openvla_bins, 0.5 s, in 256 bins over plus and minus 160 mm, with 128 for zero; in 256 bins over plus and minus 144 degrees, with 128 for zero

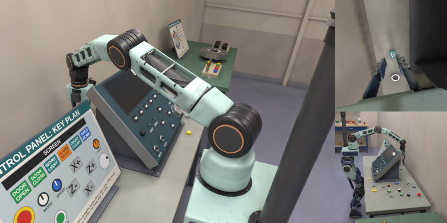R -367 54 1115, -8 88 47, 99 14 -7, 36. Base. Camera 1480, 9 -88 -47

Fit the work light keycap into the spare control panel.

127 133 131 128 128 128 66 128 128 128
